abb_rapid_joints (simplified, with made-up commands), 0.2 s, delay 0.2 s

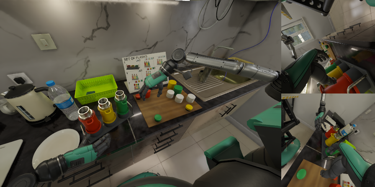R joints 92 78 -90 114 119 -64 -54, 397 -225 213, 3 1 -100, 12 99 1, 66, tips 15 6 124, 24 87 125, 6 87 125, -10 40 66, -22 39 60. L joints 46 77 -89 135 -63 -1 29, 340 75 100, 85 -40 -35, 47 87 15, 75, tips 15 -2 125, 21 -92 125, 4 -92 125, -13 -92 122, -27 -94 107. Torso joints 346. Base. Head -23 40. Camera 94 -33 550, 68 -30 -67, -39 -92 1
T_ROB_R: MoveAbsJ [91.8,78.0,-90.0,113.9,118.6,-64.0,-54.3], v10, fine, tool0;
T_ROB_R: g_MoveTo 66.3;
T_ROB_R: Set_thumb [14.9,6.0,124.2];
T_ROB_R: Set_index [23.7,87.4,125.0];
T_ROB_R: Set_middle [6.3,87.4,125.1];
T_ROB_R: Set_ring [-10.0,40.0,65.9];
T_ROB_R: Set_little [-21.6,38.7,59.6];
T_ROB_L: MoveAbsJ [45.8,77.1,-88.9,134.7,-63.1,-0.7,28.7], v10, fine, tool0;
T_ROB_L: g_MoveTo 74.9;
T_ROB_L: Set_thumb [15.1,-1.8,124.8];
T_ROB_L: Set_index [20.8,-91.6,125.2];
T_ROB_L: Set_middle [4.1,-91.7,125.2];
T_ROB_L: Set_ring [-12.8,-92.4,121.5];
T_ROB_L: Set_little [-27.2,-93.9,107.3];
Set_torso [345.6];
Set_base [0.0,0.0,0.0];
Set_head [-22.7,40.0];

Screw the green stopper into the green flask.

T_ROB_R: MoveAbsJ [86.2,84.2,-92.5,114.5,118.8,-62.4,-64.5], v300, fine, tool0;
T_ROB_R: g_MoveTo 66.5;
T_ROB_R: Set_thumb [14.9,6.1,124.3];
T_ROB_R: Set_index [23.6,87.6,125.0];
T_ROB_R: Set_middle [6.3,87.5,125.0];
T_ROB_R: Set_ring [-10.1,40.1,65.6];
T_ROB_R: Set_little [-21.4,38.6,59.6];
T_ROB_L: MoveAbsJ [67.9,61.2,-116.8,134.7,-43.3,-25.3,11.1], v600, fine, tool0;
T_ROB_L: g_MoveTo 75.3;
T_ROB_L: Set_thumb [15.2,-2.1,124.7];
T_ROB_L: Set_index [20.8,-91.8,125.0];
T_ROB_L: Set_middle [4.1,-91.4,125.2];
T_ROB_L: Set_ring [-12.8,-92.5,121.6];
T_ROB_L: Set_little [-27.2,-94.5,107.6];
Set_base [0.0,0.1,0.0];
